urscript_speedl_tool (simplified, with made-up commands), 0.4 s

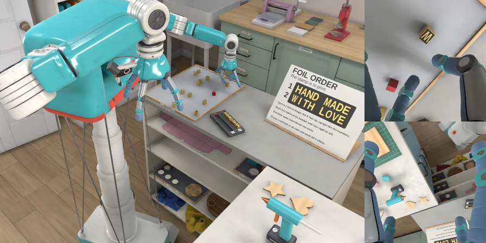R -69 466 697, 0 100 0, 37 0 93, 126, tips 0 -73 123, 72 0 123, 0 72 123, -72 0 123. L 249 923 1578, 0 100 -1, 81 1 59, 27, tips 0 20 123, 95 0 110, 0 -20 123, -93 0 112. Base. Camera 990, 0 61 79, 100 -1 0

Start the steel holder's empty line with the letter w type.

right: speedl(in_tool([0.000, 0.000, 0.000, 0.00, 0.00, 0.00]), a=5)
right: rq_move(0)
right: set_thumb([0.000, 0.000, 0.000])
right: set_index([0.000, 0.000, 0.000])
right: set_middle([0.000, 0.000, 0.000])
right: set_ring([0.000, 0.000, 0.000])
left: speedl(in_tool([0.051, 0.049, 0.031, 0.01, 0.00, -0.05]), a=5)
left: rq_move(201)
left: set_thumb([0.000, 0.000, 0.000])
left: set_index([0.000, 0.000, 0.000])
left: set_middle([0.000, 0.000, 0.000])
left: set_ring([0.000, 0.000, 0.000])
set_base([0.000, 0.000, 0.000])
